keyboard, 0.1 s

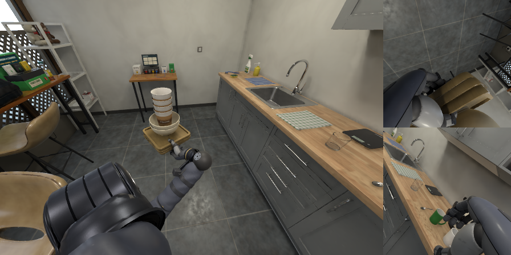R 574 290 -60, 29 89 34, 57 -45 69, 46, tips 15 16 124, 21 77 126, 4 77 125, -13 78 122, -27 79 109. L -109 455 458, -63 -23 74, 16 -97 -17, 38, tips 16 -31 123, 21 -83 125, 4 -84 125, -12 -84 121, -27 -82 109. Base. Head 45 38. Camera 1509, 0 62 79, 100 0 0

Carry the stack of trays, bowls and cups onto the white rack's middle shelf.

R> x1 L> x15 B 3 0 0.6
